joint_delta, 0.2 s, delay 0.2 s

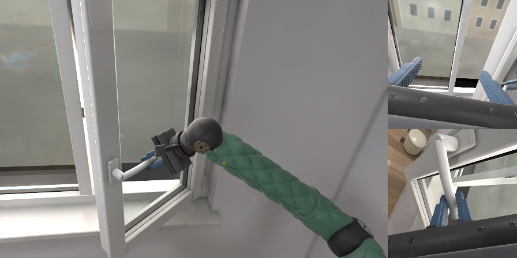R joints 83 13 -57 94 -110 76 -63, 831 209 1465, 38 63 -68, 52 46 72, 17. L joints 47 57 17 124 -121 82 13, 634 554 1676, 99 -8 -7, -9 -99 -9, 110. Torso joints 849. Camera 189 231 1980, 83 -19 -53, -16 -98 9

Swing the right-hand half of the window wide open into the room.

R457573558578638527353483 L497500503500500500499500 T501
